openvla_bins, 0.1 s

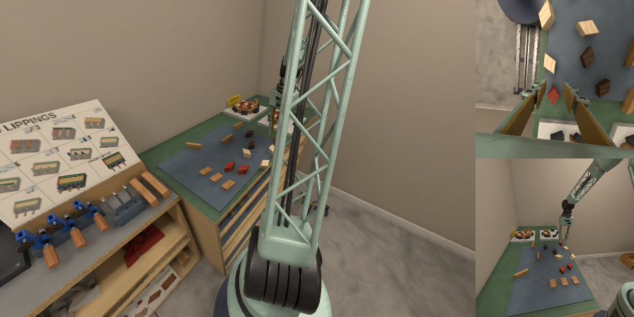R 222 -153 922, -3 72 69, -79 -44 43, 47. Base. Head -52 41. Camera 601, 0 -75 -66

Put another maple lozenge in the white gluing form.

124 138 119 127 129 127 69 128 128 128 128 128
